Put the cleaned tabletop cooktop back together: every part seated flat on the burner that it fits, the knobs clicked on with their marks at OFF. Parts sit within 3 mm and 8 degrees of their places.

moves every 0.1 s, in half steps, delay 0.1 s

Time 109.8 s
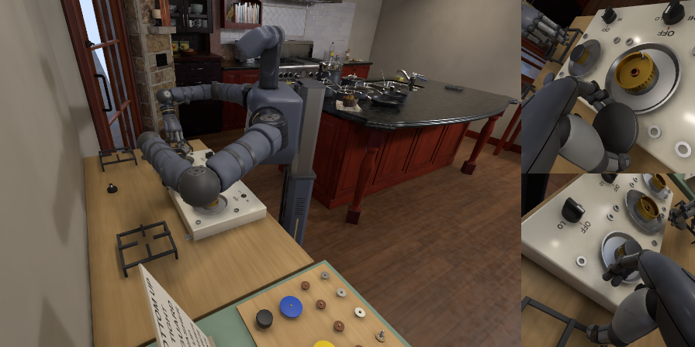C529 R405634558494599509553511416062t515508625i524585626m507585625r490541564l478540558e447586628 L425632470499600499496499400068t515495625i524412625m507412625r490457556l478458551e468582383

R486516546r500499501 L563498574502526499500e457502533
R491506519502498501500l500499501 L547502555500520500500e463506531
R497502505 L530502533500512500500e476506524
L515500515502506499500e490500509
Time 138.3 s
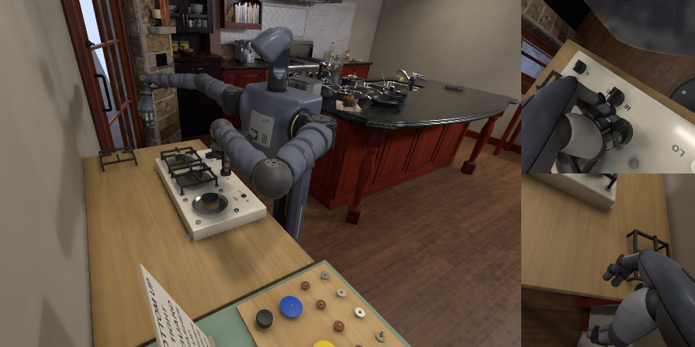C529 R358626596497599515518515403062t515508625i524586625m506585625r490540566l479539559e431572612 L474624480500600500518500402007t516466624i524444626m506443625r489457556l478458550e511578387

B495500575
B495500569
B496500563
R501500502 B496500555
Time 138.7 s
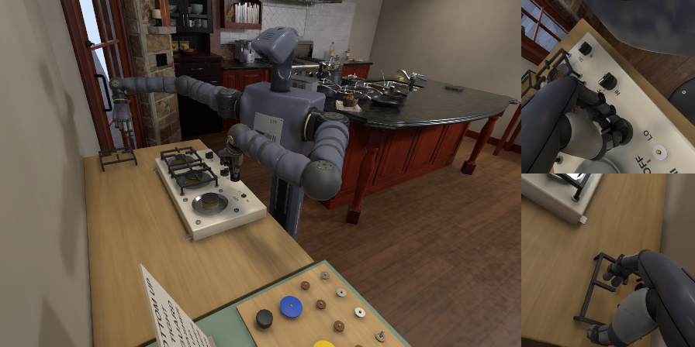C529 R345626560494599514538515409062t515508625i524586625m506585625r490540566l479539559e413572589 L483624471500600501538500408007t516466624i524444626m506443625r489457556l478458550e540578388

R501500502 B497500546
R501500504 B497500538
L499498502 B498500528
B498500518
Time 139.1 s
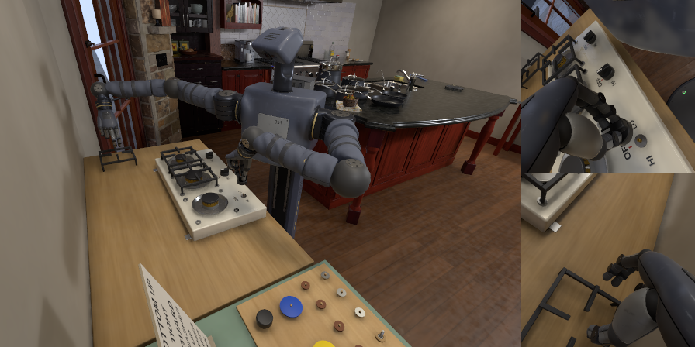C529 R341626535492599513551515415062t515508625i524586625m506585625r490540566l479539559e403572571 L490624466500600501551500414007t516466624i524444626m506443625r489457556l478458550e560578393

R501500502 B499500508
R499500504 Lt501482494
hold
hold
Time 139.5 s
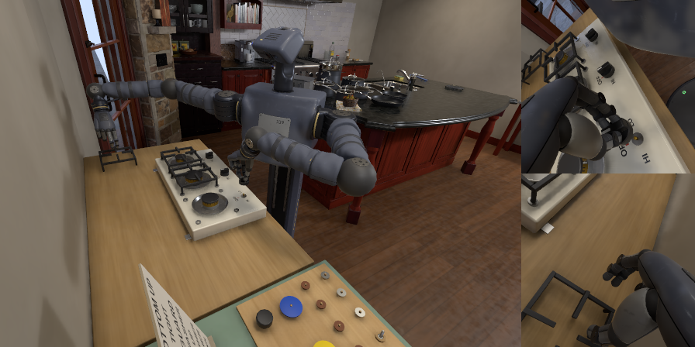C529 R341626533492599513552515416062t515508625i524586625m506585625r490540566l479539559e402572569 L491624466500600501552500415007t516466624i524444626m506443625r489457556l478458550e562578394

hold
hold
R500510500 L500508500
R502522501 L502520499
R503540503500502500500 L501536498500502500500
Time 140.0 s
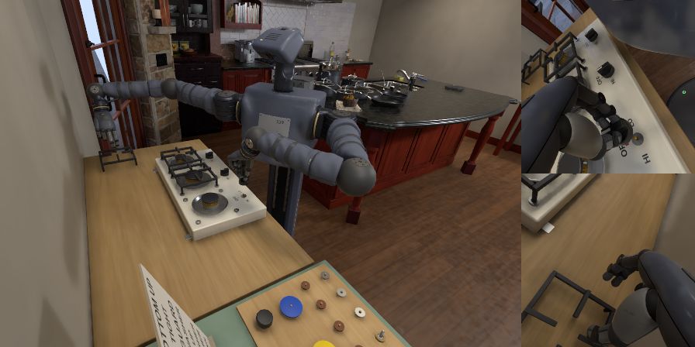C529 R341627533492599513552515416062t515508625i524586625m506585625r490540566l479539559e402572570 L491625466500600500552500415007t515466624i524444625m506443625r489457556l478458550e562578394

R503550503 L501546498
R503544503 L501540498
R502530501 L499528498
R502514499 L502514499
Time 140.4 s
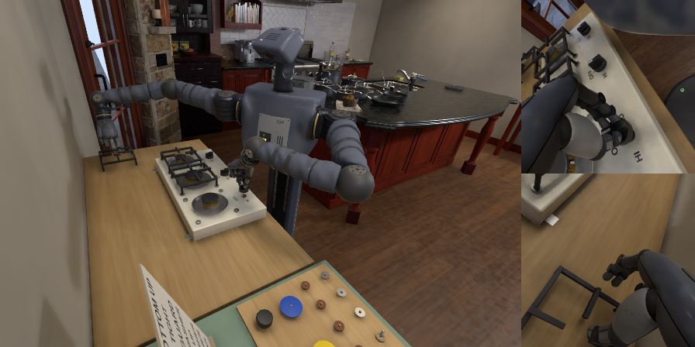C529 R341637534492599513551515415062t515508625i524586625m506585625r490540566l479539559e402573570 L491633466500600501551500414007t515466624i524444625m506443625r489457556l478458550e563584394

hold
hold
hold
hold
hold
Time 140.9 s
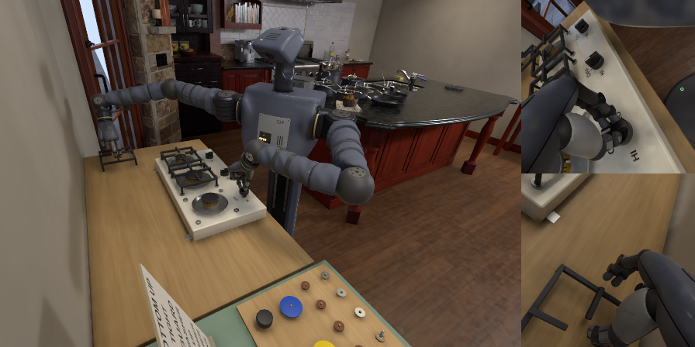C529 R341638534492599513551515415062t515508625i524586625m506585625r490540566l479539559e402573570 L491635466500600500551500414007t515466624i524444625m506443625r489457556l478458550e563585394

L500498500
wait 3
L498506499
L498514499500498500500
L500522500
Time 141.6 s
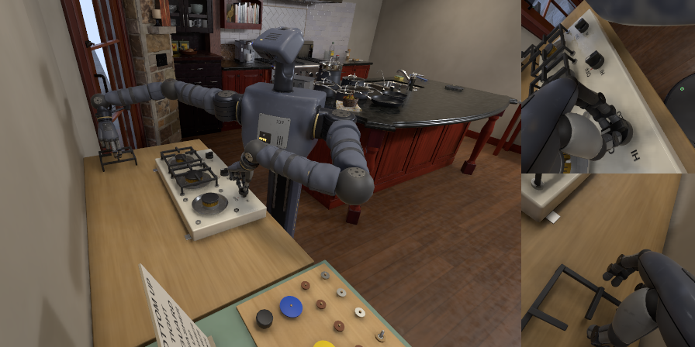C529 R341638534492599513551515415062t515508625i524586625m506585625r490540566l479539559e402573570 L491635466500600500551500414007t515466624i524444625m506443625r489457556l478458550e563585394

L502524499
L500524500
L500524500
L500530500
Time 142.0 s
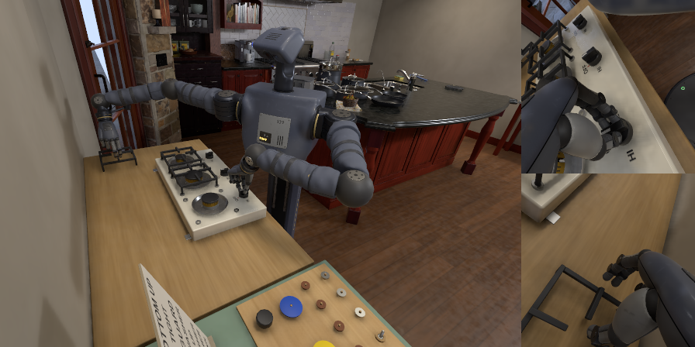C529 R342637534492599513551515415062t515508625i524586625m506585625r490540566l479539559e402573570 L491638466500600501552501415007t515466625i524445625m506444625r489457556l478458550e563587394

L499532498
L499532498
hold
L499522498
R498500499 L499510498e502498499
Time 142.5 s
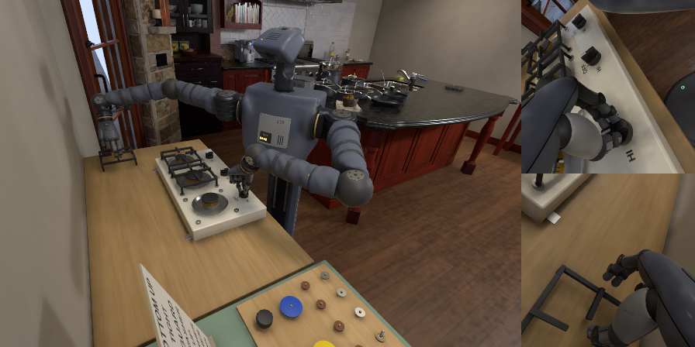C529 R342638534492599512551515415062t515508625i524586625m506585625r490540566l479539559e402573569 L491638466500600500552500415007t515466624i524445625m506444625r489457556l478458550e563587394

L499502498e502496499
L499496498
L499494498
hold
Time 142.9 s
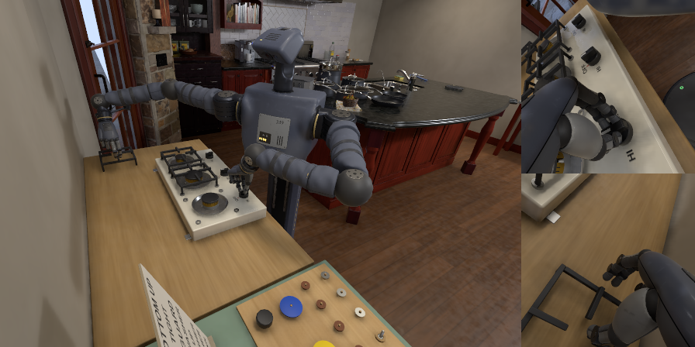C529 R341638534492599513551515415062t515508625i524586625m506585625r490540566l479539559e402573570 L491638466501600500552500414007t515466625i524444625m506444625r489457556l478458550e563586394

R499500498
hold
R500502500
R500510500
R499518498
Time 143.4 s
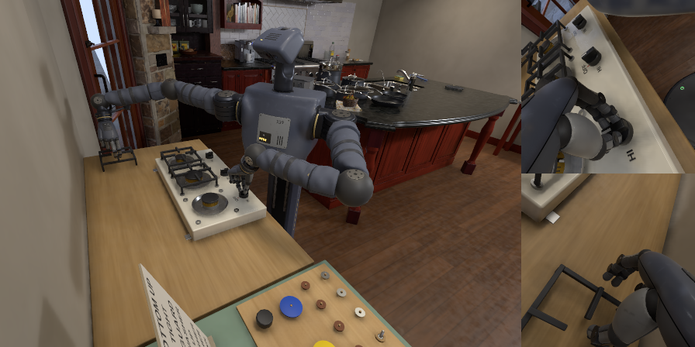C529 R341638534492599513551515415062t515508625i524586625m506585625r490540566l479539559e402573570 L491638466500600501552500414007t516466625i524444626m506443626r489457556l478458550e563586394

R501528498
R501534498t500503500i500496500m500496500
R500530500t500504500i500495500m500495500
R500522500t500504500i500495500m500495500
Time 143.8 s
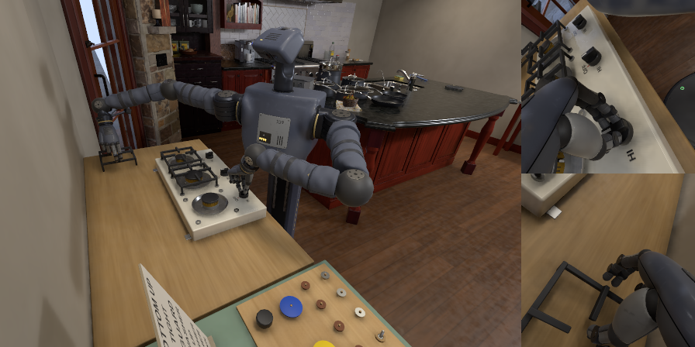C529 R341643534492599513551515415061t515508625i524585625m506584625r490540566l479539559e401573568 L491638466500600501552500414007t516466625i524444626m506443626r489457556l478458550e563586394

Rt500504500i500495500m500495500
R500504500t500504500i500495500m500495500
Rt500504500i500495500m500498500
Rt500501500i500499500
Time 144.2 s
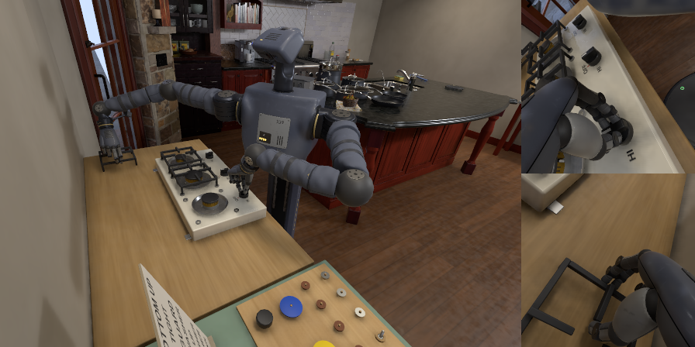C529 R341646533492599513551515415050t515513625i524578626m506579626r490540566l479539559e401574568 L491638466500600501552500415007t516466625i524444626m506443626r489457556l478458550e563586394

Rt501514498i499494499m500493498r500500499l500500499
R501500502t502528494i499487498m500486496r500500497l500500497
Rt503537489i498481496m499482494l501500497
Rt503535490r500500497
Rt503537489i498479495m499480494r500500497l501501497
hold
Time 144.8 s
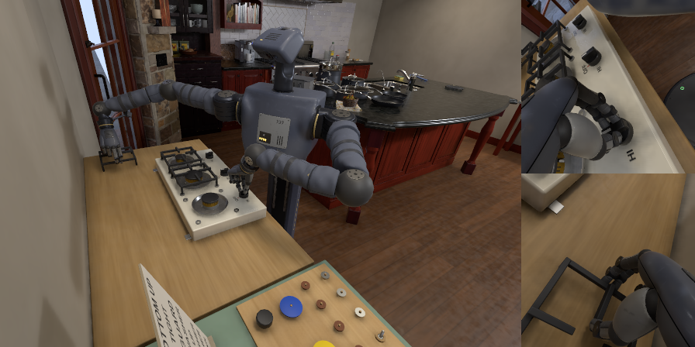C529 R341646534492599512551515415047t515516624i523578625m506578625r490540563l479539557e401574568 L491638466500600501552500415007t516466625i524444626m506443626r489457556l478458550e563586394

R499492498i499480496r500500497 Lt500491497i499505498m500504498
R501478498r500500497l500500498 L500496500500498500500t500501500i500501500m500501500
R515460485 Lt500502500i500498500m500498500
R541450468 Lt500502500i500497500m500497500
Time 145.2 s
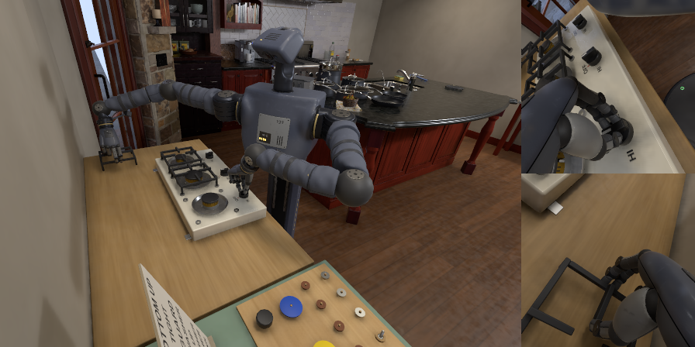C529 R342644533493599512551514415047t515515625i524577625m506577625r490540559l479540553e402573569 L491638466500600501553500415010t516468625i524444626m506443626r489457556l478458550e563586394

R564444448r500501498l500501498 L502490499t500503500i500496500m500496500
R576448439502502501500 L504478499t500506500i500491500m500492500r500501502l500501501
R579452436 L514468484500494500500i500491500m500492500r500500503l501502504
R579456436r499501499l500501499 L534466457500480500500t499512500i500485500m500486500r500501503l501503504
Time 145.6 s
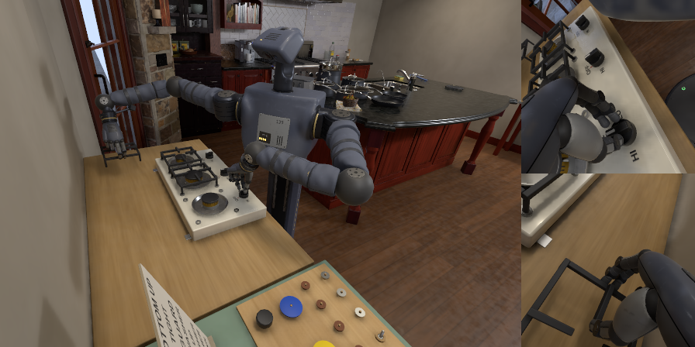C529 R353634524492599513551515415047t515515625i524577625m506577625r491541557l479541552e407571576 L491635466500600501553500415017t516471625i524439626m506438626r490458556l478458551e563585394

R581456435e518500520 L549470432500468500500t499518500i500481500m500481500r500501506l500500504
R583454435e512498511 L561480416500462500500t500521500i500479500m500479500r500500504l500500503
R583456435r500502499e505496505 L566484410500460500500t500514499m500485499r500500504l501500502
R581460435 L566486410500458500500l501500502
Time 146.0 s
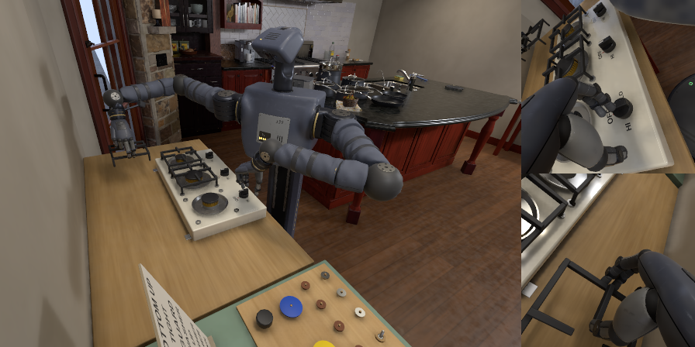C529 R372625509492599513550515415047t515515625i524577625m506577625r490542556l478542551e412569581 L502629451500600501571500430062t515492625i524415626m506415626r490459562l478460556e591580395

R579462434 L564486411498458501500r500500502
R581468433 L566488410499458498500r500500502l500500502
R583474433 L568486410499458498500e610486558
R585480432 L570488411499456498500r500501501e604484564
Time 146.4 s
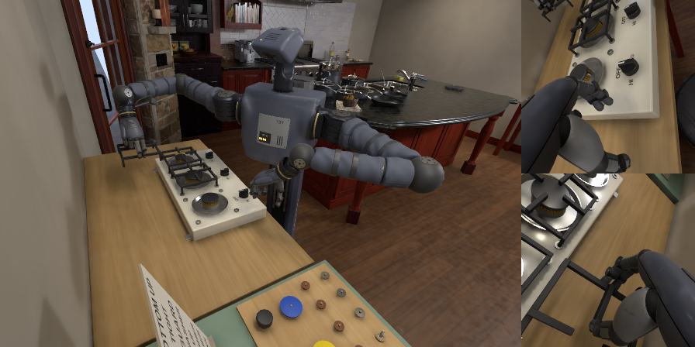C529 R389618495492599513550515415047t515515625i524577625m506577625r490543556l478542551e410568579 L516626432500600501590500456070t515495624i524411626m506410625r490459565l478460558e617578406

R585486432 L571490415500456500500r500501501l501500501e588488568
R585492432 L572490417500456500500
R584494430 L571488415498456499500l501501501
R586496430 L573490415499456498500
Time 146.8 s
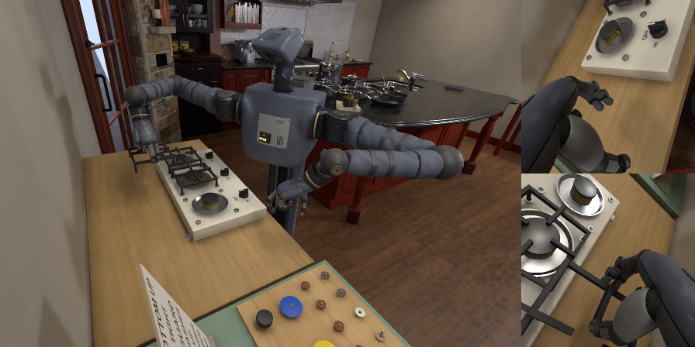C529 R407616481492599513550515415047t515515625i524577625m506577625r490543556l478542551e403570570 L531624413499600500599501487070t515495624i524411626m506410625r490460566l479460559e635576421

R586496430 L573490415500456500500
R585498432500502500500 L574490417500456500500
R585498432 L573490419499456498500
R585498432 L569490422499458498500
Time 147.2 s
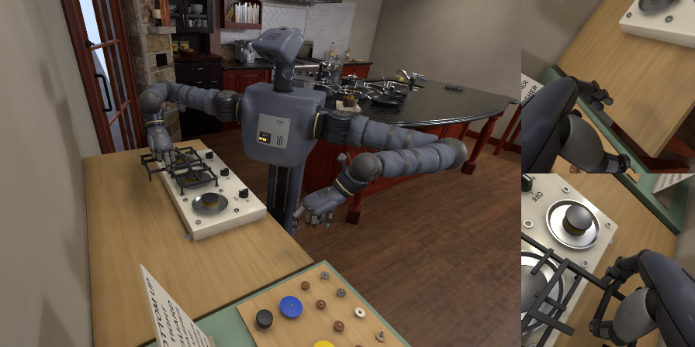C529 R424616468492599513550515415047t515515625i524577625m506577625r490543556l478542551e395573557 L545622398499600500599501516070t515495624i524411626m506410625r490460566l479461560e642575431

R587498432e465524377 L556492434500466500500
R587500434e475518374 L539494454500476500500
R588504437 L524496474498486499500
R589508441 L510498491
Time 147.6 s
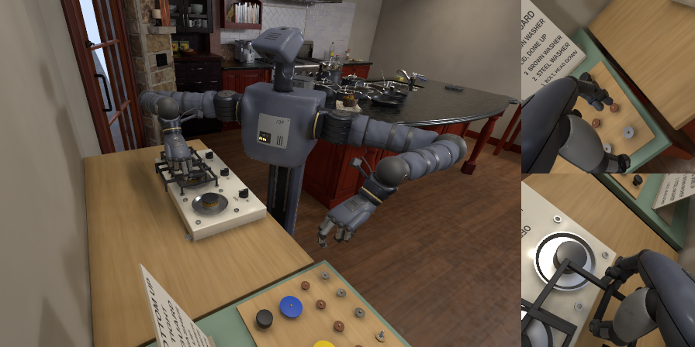C529 R442616453492599513550515415047t515515625i524577625m506577625r490543556l478542551e388579532 L557620384500600501592500540070t515495624i524411626m506410625r490460566l479461560e645575436

R583510449
R571510459 L498500501500500500500
R559510467
R551516473
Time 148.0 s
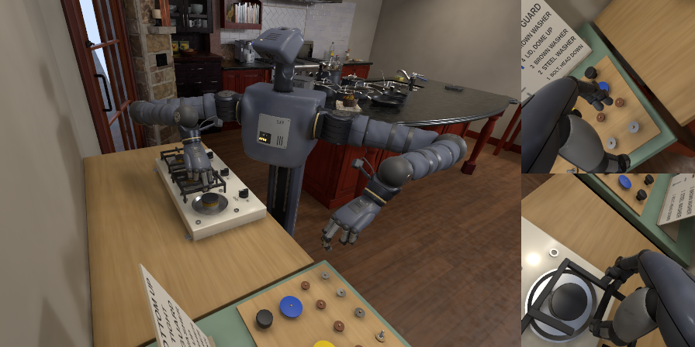C529 R459619442493599513550515415047t515515625i524577625m506577625r490543556l478542551e390583507 L558620383500600500591500542070t515495624i524411626m506410625r490460566l479461560e646575437

R538526479
R523538487e509516474
R511544495e504516493
R504540501 L501498502
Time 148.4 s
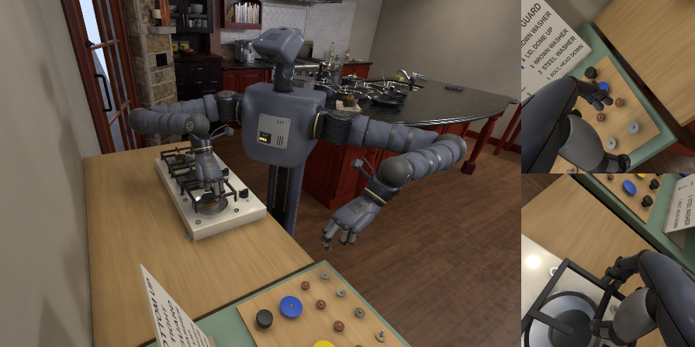C529 R468625438493599513550515415047t515515625i524577625m506577625r490543556l478542551e393586497 L558620383500600500591500542070t515495624i524411626m506410625r490460566l479461560e646575437

R501526502
hold
hold
hold
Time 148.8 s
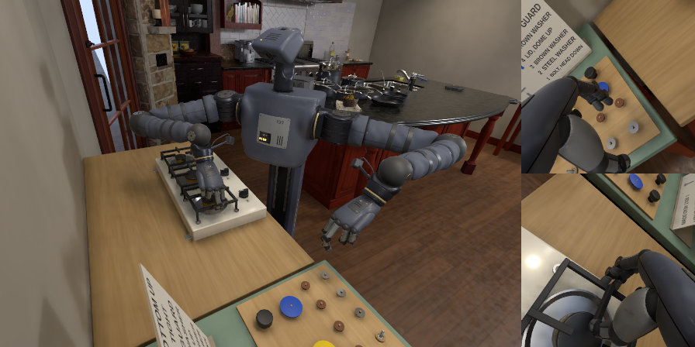C529 R468631438493599513550515414047t515515625i524577625m506577625r490543556l478542551e393589497 L558620383500600500591500542070t515495624i524411626m506410625r490460566l479461560e646575437

hold
R500496500502500501500
hold
R501496502
hold
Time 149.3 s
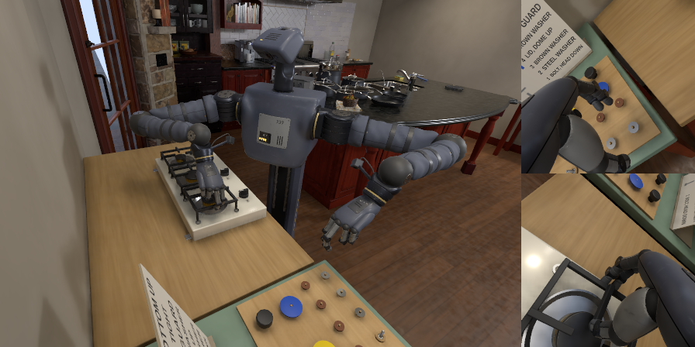C529 R468631437492599513550515415047t515515625i524577625m506577625r490543556l478542551e393589497 L558620383500600500591500542070t515495624i524411626m506410625r490460566l479461560e646575437

Rt504538488i498480496m500481495
hold
R500498500
R502502499504500501500
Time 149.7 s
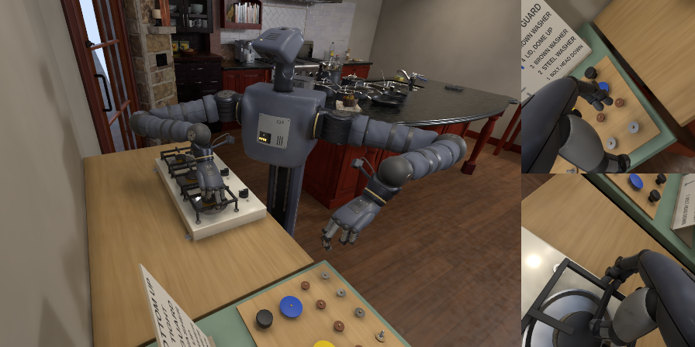C529 R468631438492599513550515415047t515516625i524577625m507577625r490543556l478542551e393589497 L558620383500600500591500542070t515495624i524411626m506410625r490460566l479461560e646575437

R502506499506500500500
R502510499506500500500
R500512500
R500508500
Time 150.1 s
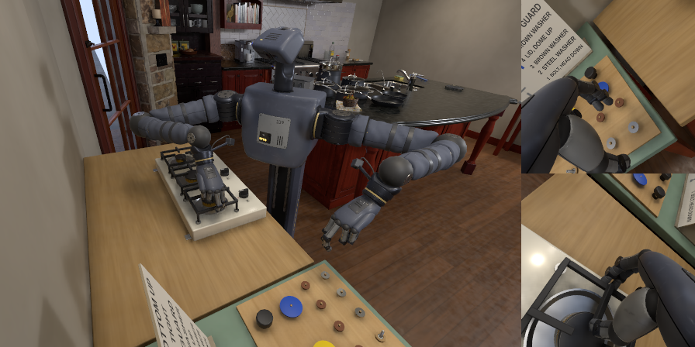C529 R468633438493598516550518415047t515516624i524577625m507577625r490543556l478542551e394590496 L558620383500600500591500542070t515495624i524411626m506410625r490460566l479461560e646575437

hold
hold
R502500499t501520497i499490499m499490498
R502500499500502500500t499500500i500499500m500499500
Rt500499500i500502500m500501500
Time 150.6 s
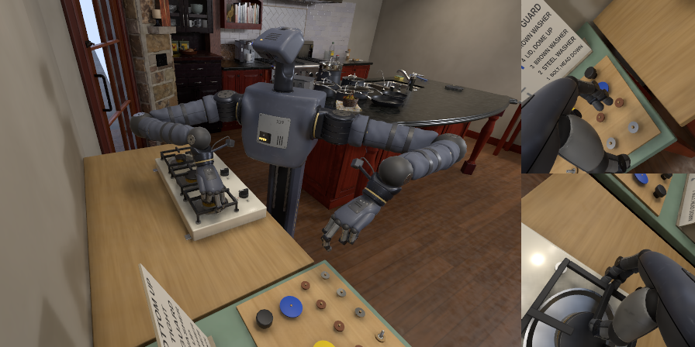C529 R468634438493598516550517415047t515515625i524577625m507577625r490543556l478542551e394590496 L558620383500600500591500542070t515495624i524411626m506410625r490460566l479461560e646575437

R501498502t500498500i500503500m500503500
R501486502t501498500i500504500m500504500
R498470501t500493499i500507500m500507500r500499502l500499501
R488456503t500496500i500505500m500505500r500496503l500498505
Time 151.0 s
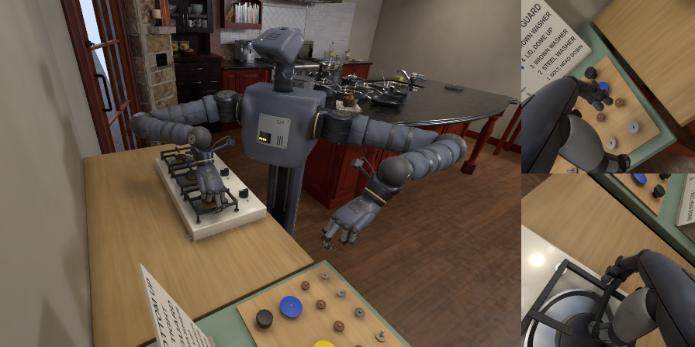C529 R469633438493599516549517415053t515512625i524580626m507580625r490543556l478542551e394590496 L558620383500600500591500542070t515495624i524411626m506410625r490460566l479461560e646575437

R475446507498502499500t500497500m499504500r500499505l500499504
R446448515493506498500t500491500i499509500m499510500r500499504l501498504
R417452524491510496500i499509500r500501505l501499504
R404454527488512495500r500499505l501499504
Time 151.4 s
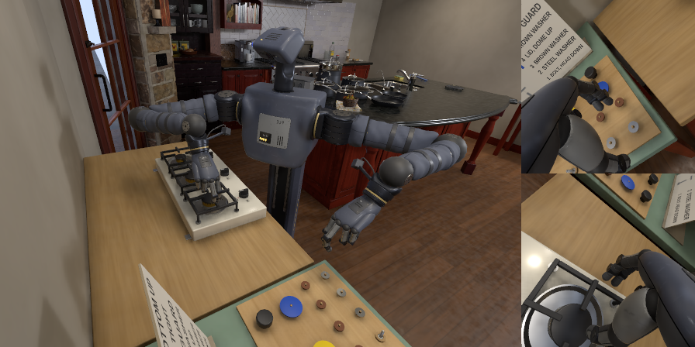C529 R463623439494599513548515413066t515506625i524587626m506587626r490541560l478540555e391585502 L559620383500600500591500542070t515495624i524411626m506410625r490460566l479461560e646575437

R402456528486512496500l500501503
R408458526488512495500r500500502l500500502
R415460522489510497500r500500501
R436470516491508498500
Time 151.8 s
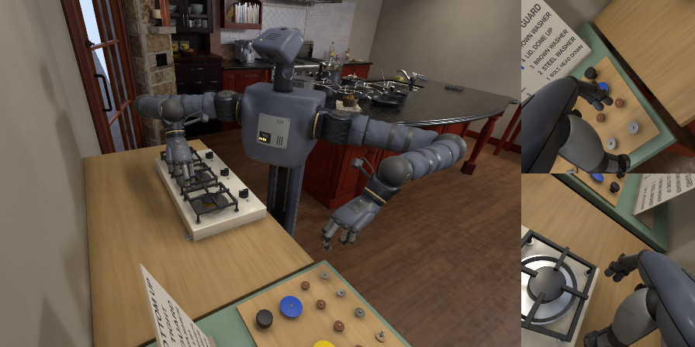C529 R440612445499600504539504408080t515499624i523594626m506594625r490540565l479539559e389579533 L558620383500600500591500542070t515495624i524411626m506410625r490460566l479461560e646575437

R458482512495506497500
R481492505
R494498500
hold
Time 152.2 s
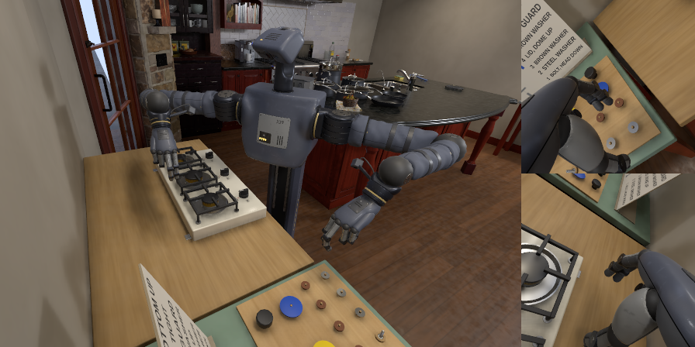C529 R433609447500600500536500407080t515499624i523594626m506594625r490540566l479539560e389578539 L558620383500600500591500542070t515495624i524411626m506410625r490460566l479461560e646575437

hold
hold
hold
hold
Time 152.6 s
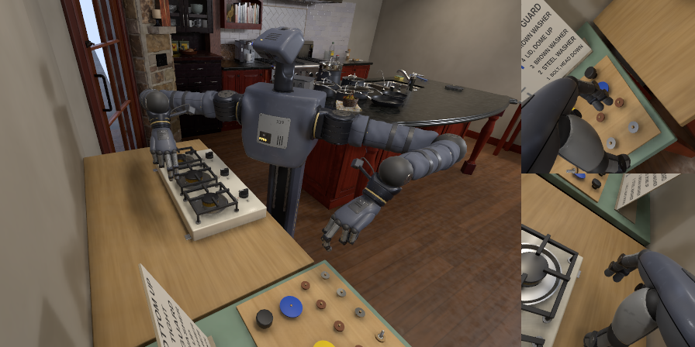C529 R433609446500600500536500407080t515499624i523594626m506594625r490540566l479539560e389578539 L558620383500600500591500542070t515495624i524411626m506410625r490460566l479461560e646575437

hold
hold
hold
hold
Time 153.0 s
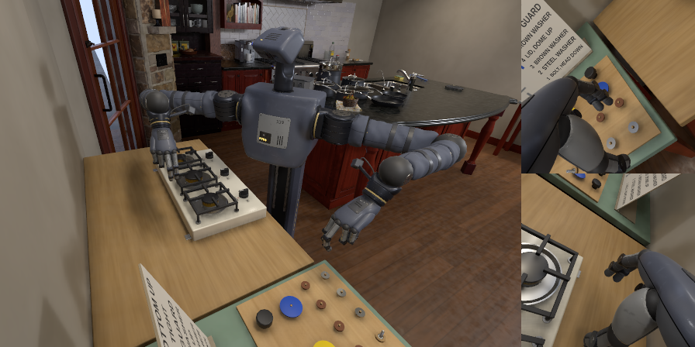C529 R433609446500600500536500407080t515499624i523594626m506594625r490540566l479539560e389578539 L558620383500600500591500542070t515495624i524411626m506410625r490460566l479461560e646575437

hold
hold
hold
hold
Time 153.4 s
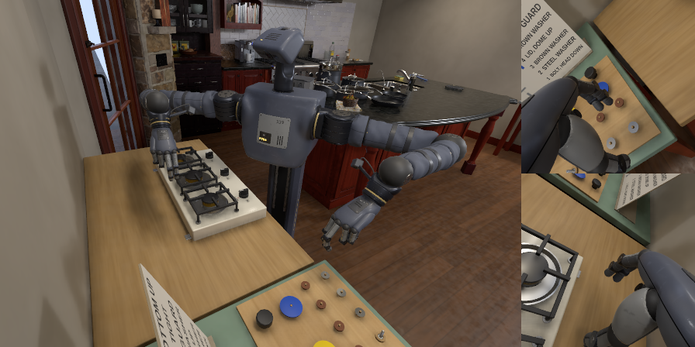C529 R433609446500600500536500407080t515499624i523594626m506594625r490540566l479539560e389578539 L558620383500600500591500542070t515495624i524411626m506410625r490460566l479461560e646575437

done
